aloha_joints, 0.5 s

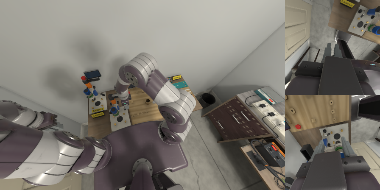R joints -35 18 36 99 0 26 126, 352 14 256, 1 1 -100, -100 2 -1, 58. L joints 47 0 0 135 0 45 -39, 231 372 416, 1 0 -100, 14 -99 0, 13. Torso joints 915. Base. Camera 7 -17 926, 50 -14 -86, -27 -96 0
[0.824, -0.004, -0.006, 2.363, 0.008, 0.785, -0.689, 0.14, -0.607, 0.311, 0.631, 1.724, 0.001, 0.462, 2.193, 0.61, 0.915, 0.000, 0.000, 0.000]

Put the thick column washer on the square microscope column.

[0.824, -0.004, -0.006, 2.364, 0.007, 0.785, -0.688, 0.14, -0.293, 0.379, 0.724, 1.743, -0.012, 0.289, 1.891, 0.61, 0.915, 0.000, 0.000, 0.000]
